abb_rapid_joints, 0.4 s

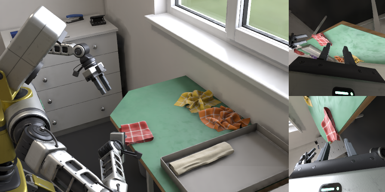R joints 56 63 -86 136 -155 30 130, 375 -65 38, 50 70 -51, -26 -43 -86, 47. L joints 122 76 -120 119 111 -55 -10, 419 231 128, 28 -50 -82, 74 66 -15, 40. Torso joints 298. Base. Camera 20 -1078 875, 35 79 -50, 90 -44 -5
T_ROB_R: MoveAbsJ [56.4,63.4,-86.1,136.2,-155.1,29.7,130.0], vmax, fine, tool0;
T_ROB_R: g_MoveTo 46.7;
T_ROB_L: MoveAbsJ [122.1,76.4,-120.4,119.0,110.9,-54.8,-9.9], vmax, fine, tool0;
T_ROB_L: g_MoveTo 40.5;
Set_torso [298.0];
Set_base [0.0,0.0,0.0];

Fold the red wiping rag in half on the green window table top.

T_ROB_R: MoveAbsJ [31.7,63.3,-67.6,133.5,-163.5,20.7,127.5], vmax, fine, tool0;
T_ROB_R: g_MoveTo 43.7;
Set_base [0.2,0.0,0.0];
